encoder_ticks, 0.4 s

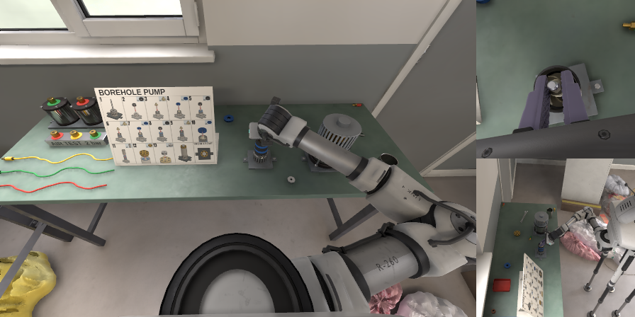R joints 80 88 -85 131 -119 73 55, 724 -101 140, 61 -2 -79, -3 -100 0, 14. Torso joints 611. Base. Camera 243 -1 598, 63 -1 -77, -2 -100 0
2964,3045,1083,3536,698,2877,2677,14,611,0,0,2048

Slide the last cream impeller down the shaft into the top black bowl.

2955,3054,1091,3529,721,2888,2675,29,610,0,0,2048
